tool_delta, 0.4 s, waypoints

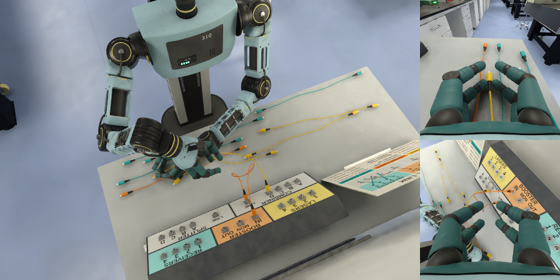R -14 777 256, 70 70 -11, -15 0 -99, 20, tips 19 -18 131, 19 18 131, -19 18 131, -19 -18 131. L -221 1042 316, -86 33 -39, -42 0 91, 14, tips 19 16 131, 19 -15 131, -19 -12 130, -19 11 130. Base. Camera 1075, -3 92 39, 100 3 0

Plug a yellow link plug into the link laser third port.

R500500500500500500499t500501500i500500500m500500500r500500500 L516470458521501493501t500499500i500500500m500498501r500503501 B500500500
